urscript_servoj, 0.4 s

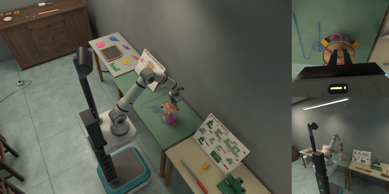R joints 1 38 102 0 41 -11, 604 -9 214, 0 0 -100, 17 -98 0, 19. Torso joints 611. Base. Camera -224 -936 1718, 33 57 -76, 86 -52 -2
servoj([0.0172, 0.6575, 1.7759, 0.0034, 0.7097, -0.1948])
rq_move(210)
set_torso([0.611])
set_base([0.000, 0.000, 0.0000])

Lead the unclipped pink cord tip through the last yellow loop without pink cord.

servoj([0.0068, 0.6686, 1.7525, 0.0042, 0.7148, -0.6649])
set_base([0.000, 0.000, -0.0001])
